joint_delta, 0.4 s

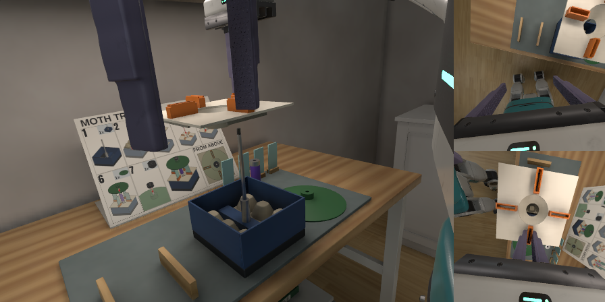R joints 135 55 -110 102 -62 102 -24, 408 -289 308, 0 1 -100, 94 -34 0, 12. L joints 124 8 -82 97 -55 97 -86, 303 -35 328, 0 0 -100, 0 -100 0, 128. Torso joints 339. Camera 169 149 364, 52 -80 -30, -85 -52 -10

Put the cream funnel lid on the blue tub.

R524569479504472533443488 L500500500501500500500500
